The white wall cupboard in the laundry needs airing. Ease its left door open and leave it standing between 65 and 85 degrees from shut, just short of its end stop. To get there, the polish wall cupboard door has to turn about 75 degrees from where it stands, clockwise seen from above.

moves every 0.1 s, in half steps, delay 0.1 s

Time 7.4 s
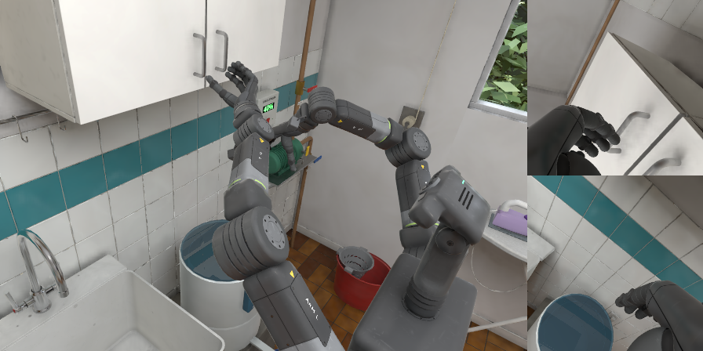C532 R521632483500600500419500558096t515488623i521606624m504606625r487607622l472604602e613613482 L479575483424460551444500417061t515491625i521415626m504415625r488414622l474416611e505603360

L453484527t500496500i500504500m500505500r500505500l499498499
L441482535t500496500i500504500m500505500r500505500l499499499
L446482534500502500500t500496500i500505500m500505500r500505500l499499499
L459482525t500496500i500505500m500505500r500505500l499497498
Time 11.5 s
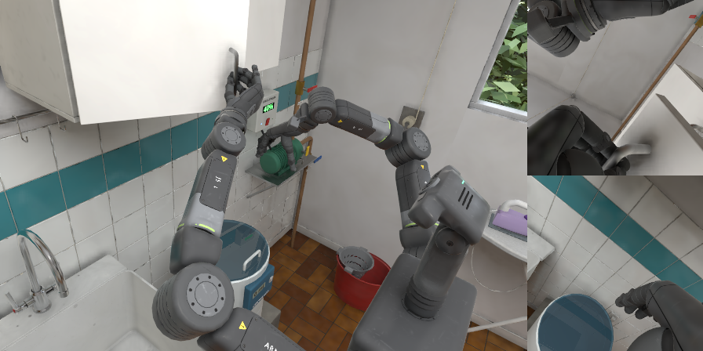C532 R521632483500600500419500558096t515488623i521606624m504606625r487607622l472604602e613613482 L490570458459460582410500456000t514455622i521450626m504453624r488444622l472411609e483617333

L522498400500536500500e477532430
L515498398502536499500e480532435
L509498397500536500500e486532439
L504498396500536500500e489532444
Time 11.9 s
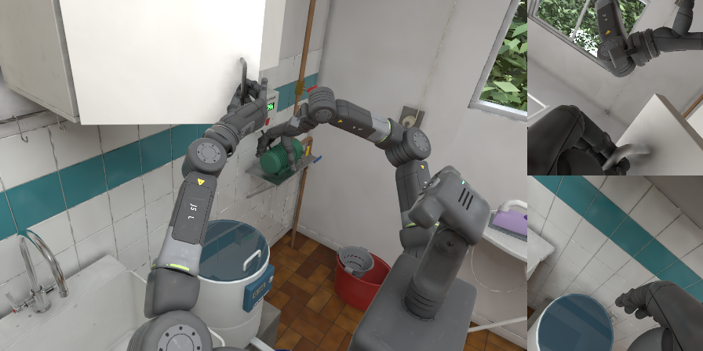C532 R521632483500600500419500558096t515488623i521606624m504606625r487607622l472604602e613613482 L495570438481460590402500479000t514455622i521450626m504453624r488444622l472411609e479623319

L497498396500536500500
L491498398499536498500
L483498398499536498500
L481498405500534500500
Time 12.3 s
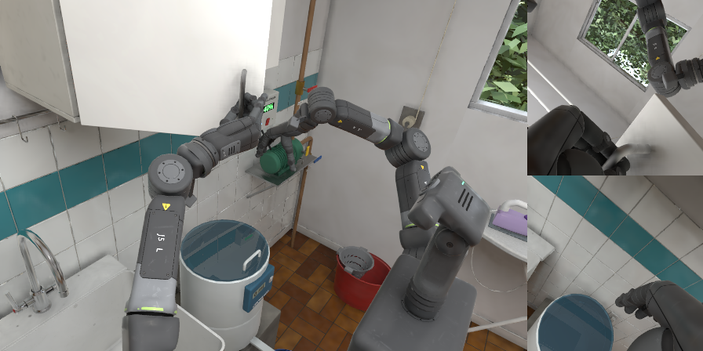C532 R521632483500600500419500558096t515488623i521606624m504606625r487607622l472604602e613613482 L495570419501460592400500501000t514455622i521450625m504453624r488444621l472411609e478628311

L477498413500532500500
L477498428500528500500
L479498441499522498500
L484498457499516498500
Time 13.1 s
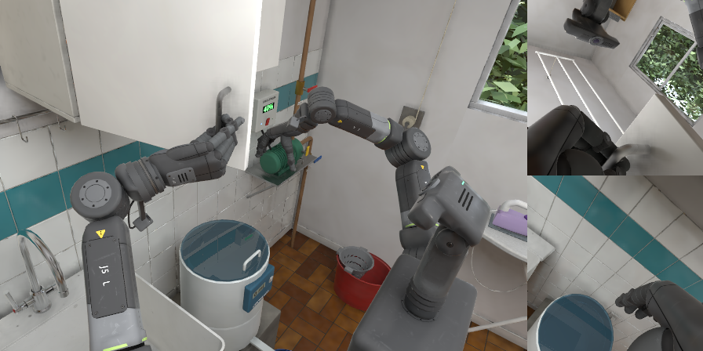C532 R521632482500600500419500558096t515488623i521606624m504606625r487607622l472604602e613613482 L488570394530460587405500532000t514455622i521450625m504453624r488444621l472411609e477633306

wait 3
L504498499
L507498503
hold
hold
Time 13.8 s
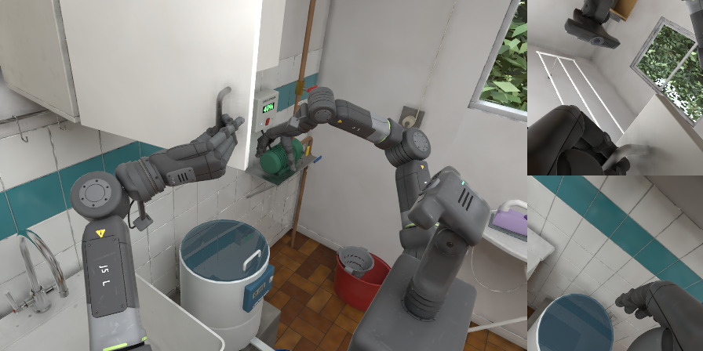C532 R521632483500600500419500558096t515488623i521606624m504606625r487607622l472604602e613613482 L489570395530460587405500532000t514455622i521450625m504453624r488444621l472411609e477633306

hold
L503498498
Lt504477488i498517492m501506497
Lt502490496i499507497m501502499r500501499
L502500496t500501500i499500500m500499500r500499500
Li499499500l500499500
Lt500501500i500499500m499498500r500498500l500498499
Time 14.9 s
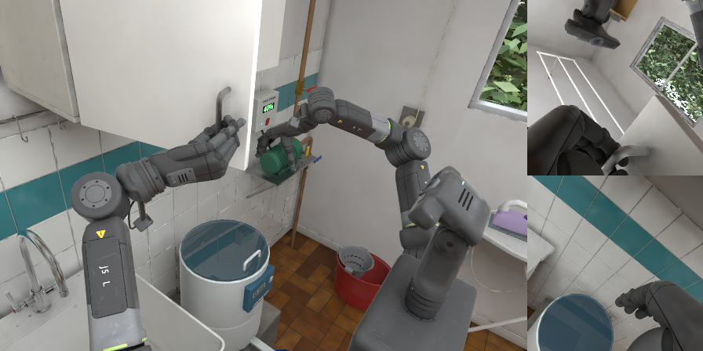C532 R521632483500600500419500558096t515488623i521606624m504606625r487607622l472604602e613613482 L489570394530460587405500532005t514463623i521442626m503445625r488439621l472407608e477633306

L503500493t501520501i500484499m501482500r500484500l500490495
L499502488t501520500i500482499m501483500r500481500
L494508475t500519500i500482500m501481500r500484501
L490516458t500512500m500486500r500487500
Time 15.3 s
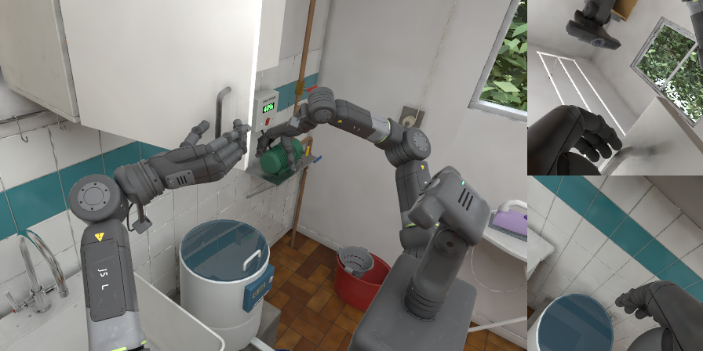C532 R521632483500600500419500558096t515488623i521606624m504606625r487607622l472604602e613613482 L488571393529460587405500532053t515488624i521420625m504421625r488418622l472396603e477633305

L484524440t500504500r500494500
L480530431r500499499
L477532428
L479528434
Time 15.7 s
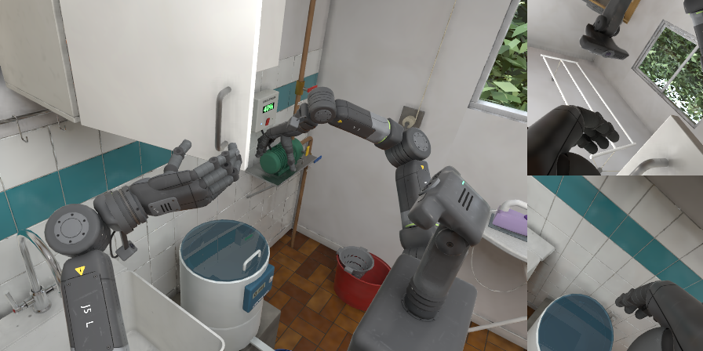C532 R521632482500600500419500558096t515488623i521606624m504606625r487607622l472604602e613613482 L484577381529460587405500532070t515496624i521411626m504411625r488410622l472396602e478638297

R503498500 L485520449
L494514467
L498506484
Le504496495
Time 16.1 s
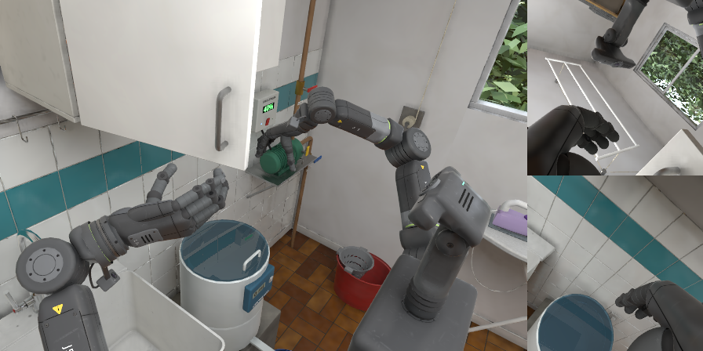C532 R521632482500600500419500558096t515488623i521606624m504606625r487607622l472604602e613613482 L481581371529460587405500532070t515496624i521411626m504410625r488411621l472396602e480643289

hold
L506498501
hold
hold
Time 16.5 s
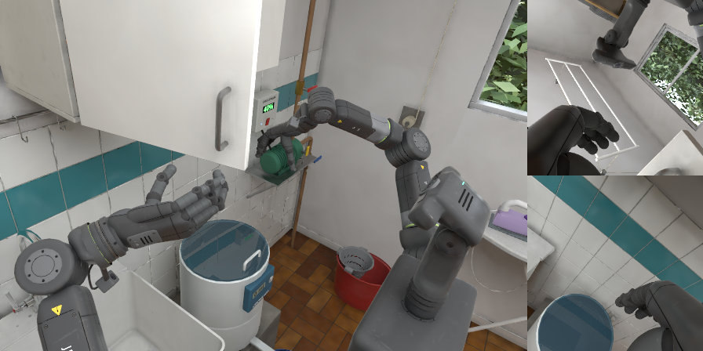C532 R521632483500600500419500558096t515488623i521606624m504606625r487607622l472604602e613613482 L481581371529460587405500532070t515496624i521411626m504410625r488411621l472396602e480642289

hold
Ll500501501
Ll500502501
Ll500502501
Ll500502501
Ll500503502
Ll500503502
Ll500504502
Ll500504502
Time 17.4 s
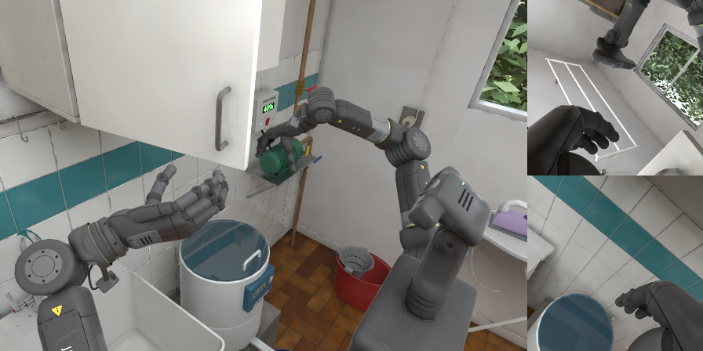C532 R521632482500600500419500558096t515488623i521606624m504606625r487607622l472604602e613613482 L481581371529460587405500532070t515496624i521411626m504410625r488411621l472401605e480642288

Ll500503501
Ll500502501
Ll500503501
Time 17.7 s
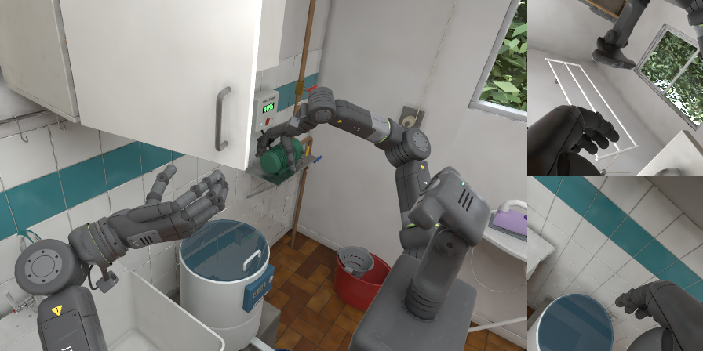C532 R521632482500600500419500558096t515488623i521606624m504606625r487607622l472604602e613613482 L481581371529460587405500532070t515496624i521411626m504410625r488411621l472405607e480642288

Ll500503501
hold
Ll500501501
Ll501502501
Ll500501500
Ll500499500
hold
hold
hold
Ll500499500
done
